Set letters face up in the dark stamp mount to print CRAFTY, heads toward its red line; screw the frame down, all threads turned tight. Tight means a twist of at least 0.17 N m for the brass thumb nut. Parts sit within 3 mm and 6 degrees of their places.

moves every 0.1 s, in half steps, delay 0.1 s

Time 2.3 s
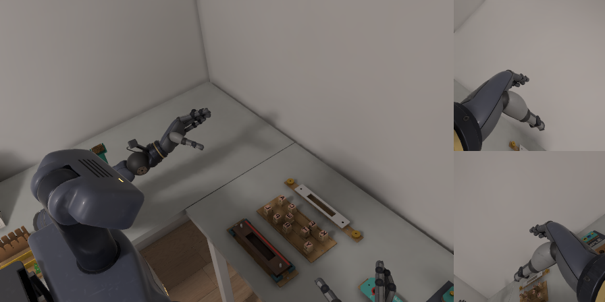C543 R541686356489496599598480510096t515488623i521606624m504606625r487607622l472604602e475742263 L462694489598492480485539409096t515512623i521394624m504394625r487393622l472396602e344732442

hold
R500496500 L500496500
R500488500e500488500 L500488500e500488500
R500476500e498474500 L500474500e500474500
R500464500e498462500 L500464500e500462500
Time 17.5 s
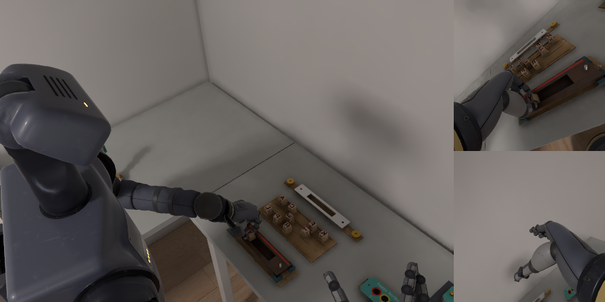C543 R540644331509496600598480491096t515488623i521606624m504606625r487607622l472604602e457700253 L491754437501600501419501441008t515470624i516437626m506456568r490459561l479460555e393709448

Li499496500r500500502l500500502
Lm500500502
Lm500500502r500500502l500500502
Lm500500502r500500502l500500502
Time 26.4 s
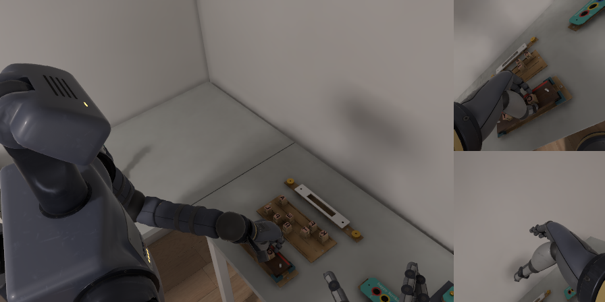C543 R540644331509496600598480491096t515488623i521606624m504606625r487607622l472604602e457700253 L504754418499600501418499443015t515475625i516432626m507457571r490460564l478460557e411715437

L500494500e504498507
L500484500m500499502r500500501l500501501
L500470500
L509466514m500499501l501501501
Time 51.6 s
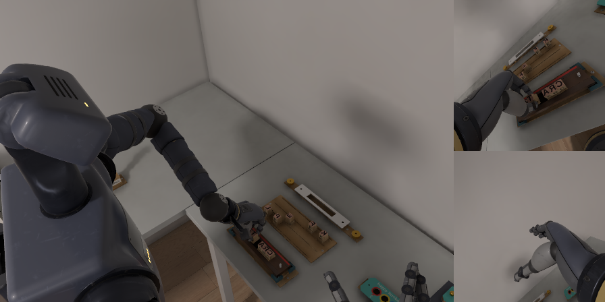C543 R540644332509496600598480491096t515488623i521606624m504606625r487607622l472604602e457700253 L493751433498600501420500440006t517469625i516440626m506456567r490458560l478460554e429675479

L504478497
L505488495
L505496495
L502498498
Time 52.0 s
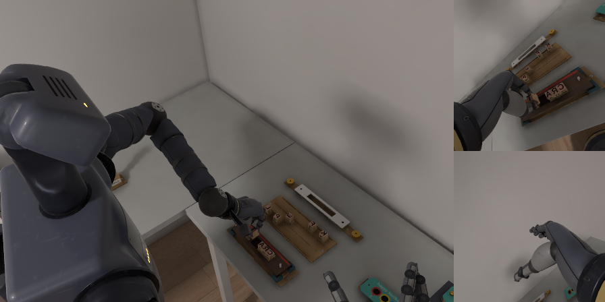C543 R540644331509496600598480491096t515488623i521606624m504606625r487607622l472604602e457700253 L494746432498600502420500440006t516469624i516440626m506456567r490458560l478460554e429674480

hold
hold
hold
hold
L500506498503504495500e502500500
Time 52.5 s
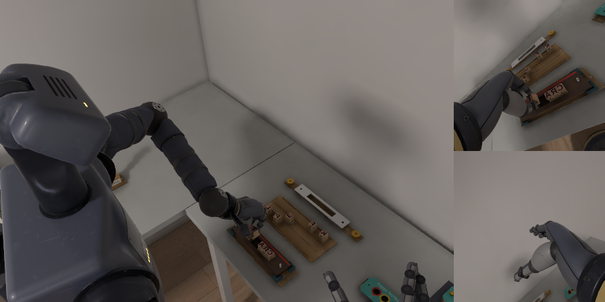C543 R540644331509496600598480491096t515488623i521606624m504606625r487607622l472604602e457700253 L494746432498600501420499440006t516469624i516440626m506456567r490458560l478460554e429674480

L497512495509508492500
L497520495507506492500
L497526496
L500524500
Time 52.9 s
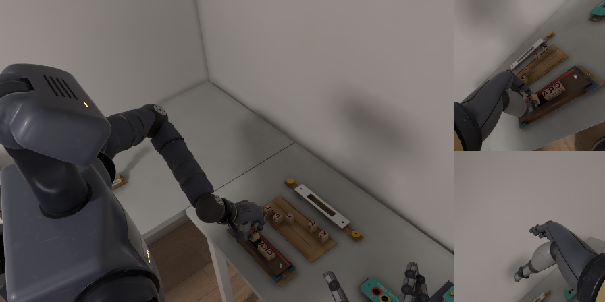C543 R540644331509496600598480491096t515488623i521606624m504606625r487607622l472604602e457700253 L494749432503600505418505443006t516469624i516440626m506456567r490458560l478460554e429675479

L500518500
L500516502
L498514502
L496510503
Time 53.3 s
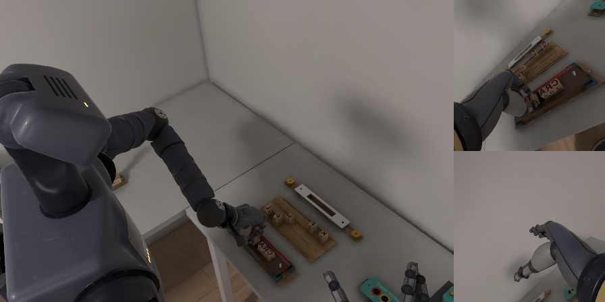C543 R540644331509496600598480491096t515488623i521606624m504606625r487607622l472604602e457700253 L494753432503600505418505443006t516469624i516440626m506456567r490458560l478460554e429677478

L495504505
L497502505
L498502502
hold
